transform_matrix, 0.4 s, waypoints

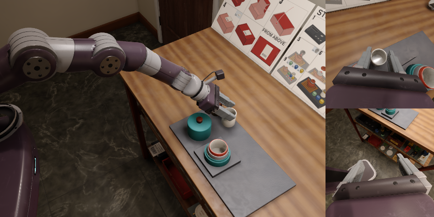R 265 -226 222, 41 60 -69, 88 -47 11, 94. L 713 263 81, 72 -26 -64, -33 -94 0, 47. Camera 419 -311 832, 7 65 -76, 98 -20 -8
right matrix: 0.254 0.877 0.408 0.265 0.646 -0.468 0.604 -0.226 0.720 0.110 -0.685 0.222; gripper: 0.094
left matrix: 0.609 -0.331 0.721 0.713 -0.210 -0.943 -0.256 0.263 0.765 0.004 -0.644 0.081; gripper: 0.047

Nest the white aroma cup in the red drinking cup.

right matrix: 0.254 0.877 0.408 0.265 0.646 -0.468 0.604 -0.226 0.720 0.111 -0.685 0.222
left matrix: 0.603 -0.345 0.719 0.697 -0.219 -0.939 -0.266 0.238 0.767 0.003 -0.642 0.147; gripper: 0.039
